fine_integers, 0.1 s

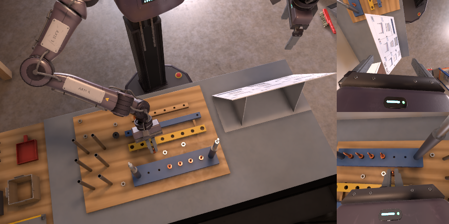R 513 -235 99, 57 -5 -82, -10 -99 -1, 8. L 464 298 475, 0 0 -100, -86 50 0, 110. Base. Camera 831 -284 1216, -36 15 -92, 45 89 -3
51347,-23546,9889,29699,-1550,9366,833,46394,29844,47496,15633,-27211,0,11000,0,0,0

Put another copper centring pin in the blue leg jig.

55835,-24433,9607,29692,-1530,9381,33,46428,29849,47473,15627,-27203,-3,11000,-12,4,1
